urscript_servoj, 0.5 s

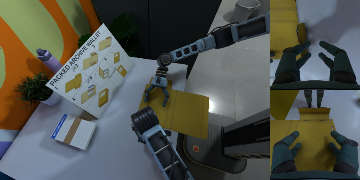R joints 36 23 -50 75 96 -58 17, 498 25 30, 1 85 -52, 100 -1 0, 80, tips 19 -48 131, 19 48 131, -19 48 131, -19 -48 131. L joints 55 39 -62 92 64 -94 -46, 497 194 54, 0 -1 -100, 1 100 -1, 21, tips 19 19 131, 19 -18 131, -19 -18 131, -19 18 131. Torso joints 646. Base. Camera 451 286 644, 25 -43 -87, -95 -29 -13
servoj([0.6365, 0.4014, -0.8787, 1.3014, 1.6745, -1.0068, 0.2995]) # right
rq_move(72) # right
set_thumb([0.019, -0.048, 0.131]) # right
set_index([0.019, 0.048, 0.131]) # right
set_middle([-0.019, 0.048, 0.131]) # right
set_ring([-0.019, -0.048, 0.131]) # right
servoj([0.9564, 0.6875, -1.0824, 1.6021, 1.1144, -1.6412, -0.7971]) # left
rq_move(208) # left
set_thumb([0.019, 0.019, 0.131]) # left
set_index([0.019, -0.018, 0.131]) # left
set_middle([-0.019, -0.018, 0.131]) # left
set_ring([-0.019, 0.018, 0.131]) # left
set_torso([0.646])
set_base([0.000, 0.000, 0.0000])

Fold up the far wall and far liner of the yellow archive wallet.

servoj([0.6316, 0.3923, -0.8835, 1.2805, 1.6697, -1.0026, 0.2823]) # right
rq_move(71) # right
set_middle([-0.019, 0.046, 0.131]) # right
set_ring([-0.019, -0.047, 0.132]) # right
servoj([1.0638, 0.4233, -1.2696, 1.4524, 0.9173, -1.8524, -0.6530]) # left
rq_move(206) # left
set_index([0.019, -0.019, 0.131]) # left
set_torso([0.645])
